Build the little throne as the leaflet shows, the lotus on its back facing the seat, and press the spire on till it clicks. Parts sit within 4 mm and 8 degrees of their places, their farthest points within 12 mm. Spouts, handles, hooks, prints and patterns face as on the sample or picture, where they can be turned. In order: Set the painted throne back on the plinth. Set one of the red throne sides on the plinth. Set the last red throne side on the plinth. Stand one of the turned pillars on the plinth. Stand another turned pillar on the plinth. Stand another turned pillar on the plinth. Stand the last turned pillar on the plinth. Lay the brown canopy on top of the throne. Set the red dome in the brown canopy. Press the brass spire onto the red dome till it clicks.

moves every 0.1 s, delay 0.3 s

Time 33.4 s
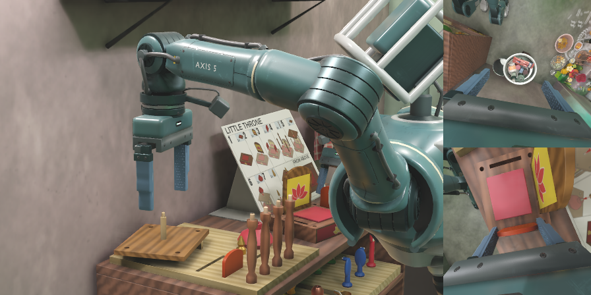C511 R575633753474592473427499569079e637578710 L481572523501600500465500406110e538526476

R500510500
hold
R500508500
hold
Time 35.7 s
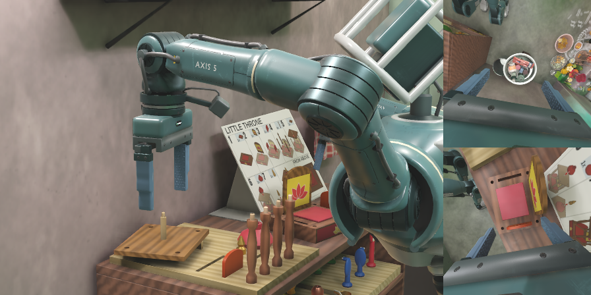C511 R574610752474593474427499569096e635577711 L481572523501600500465500406110e538526476

R473502467503515495500
R469507462503516494500
R467509459503516494500
R467509458503516495500
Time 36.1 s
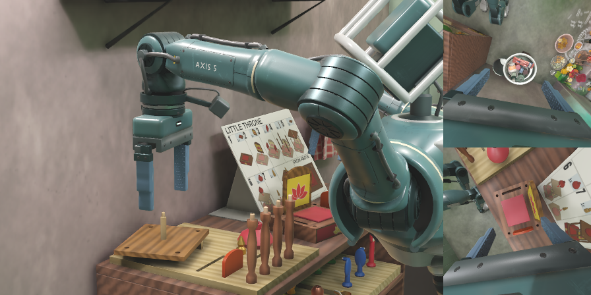C511 R566603744475595479437501578096e635577711 L481572523501600500465500406110e538526476

R467508458503516495500
R467508458502516494500
R468508458502516494500
R470509457502516495500
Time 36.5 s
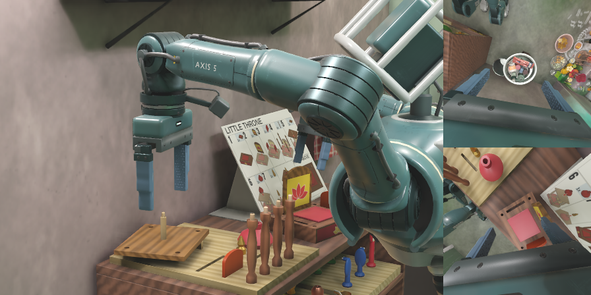C511 R552606727480597489457501590096e631574712 L481572523501600500465500406110e538526476

R471508455502517495500e465481505
R472508456502517494500e459476503
R473507454501517494500
R475508454499516493500
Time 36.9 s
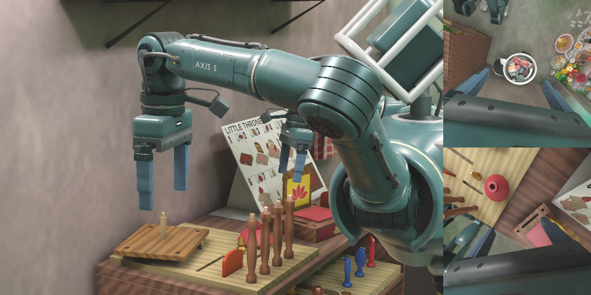C511 R539610709487599496479501598096e618567715 L481572523501600500465500406110e538526476

R476508452498516493500
R476508452498516494500
R477507452498516494500e451485486
R479507452498516494500e451486482
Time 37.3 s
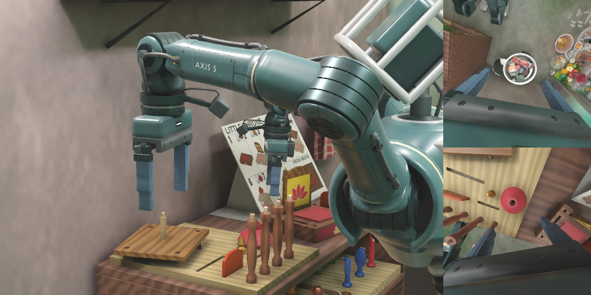C511 R527613690496600499503501600096e597559715 L481572523501600500465500406110e538526476

R480507454499517494500
R482508457499517493500
R484509463498517493500
R486509469498516494500
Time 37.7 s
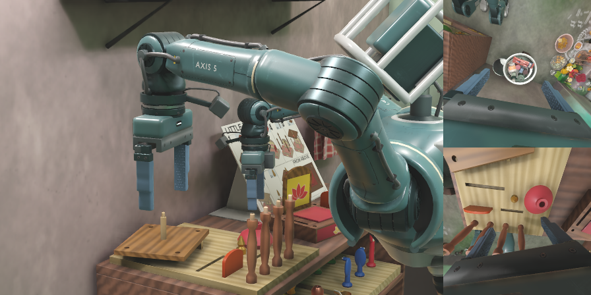C511 R517616669505600496526502597096e576553708 L481572523501600500465500406110e538526476

R488509473499512496500
R489510476500506498500
R490514478500502499500
R491518482
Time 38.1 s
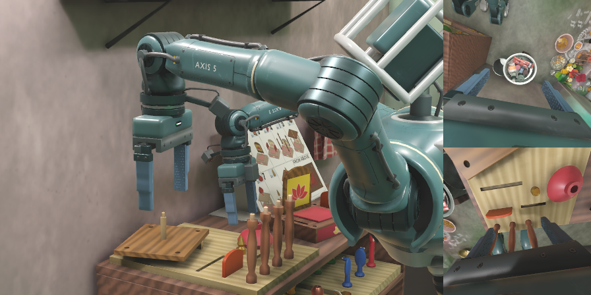C511 R510620654513599492548501588096e562554700 L481572523501600500465500406110e538526476

R494520488
R497518494
R499511498e498503499
Re500497499
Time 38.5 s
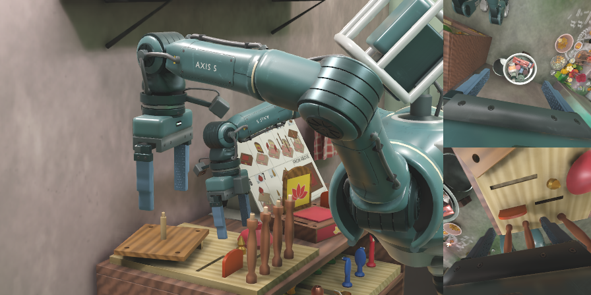C511 R506626646515599492551500586096e555557696 L481572523501600500465500406110e538526476

hold
hold
hold
R501506500
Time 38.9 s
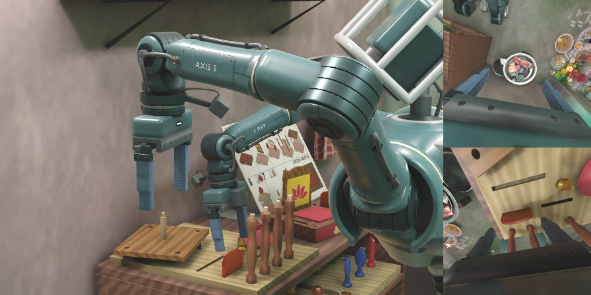C511 R505630645514599492551500586096e554557695 L481572523501600500465500406110e538526476

R501513500500500501500
R501519500
R500522501
R500520500
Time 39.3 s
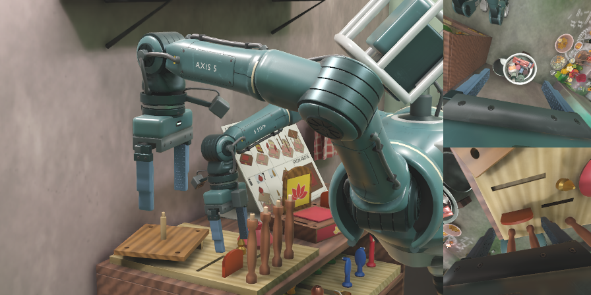C511 R505633645514599492551500586096e554558695 L481572523501600500465500406110e538526476

R499515500499500500460
R500508500499501500460
R500504500500501500460
R500502500500500500460
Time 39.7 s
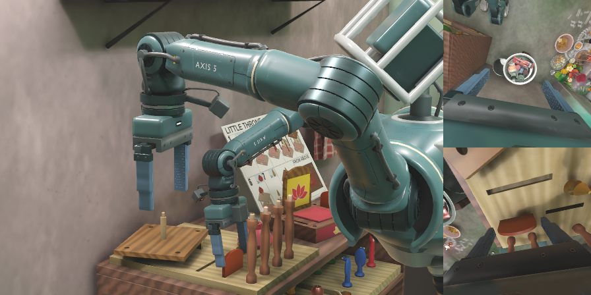C511 R505641645514599491551501586092e553562695 L481572523501600500465500406110e538526476

R500501500500500500490
R500501500500500500490
R500501500500500500490
hold
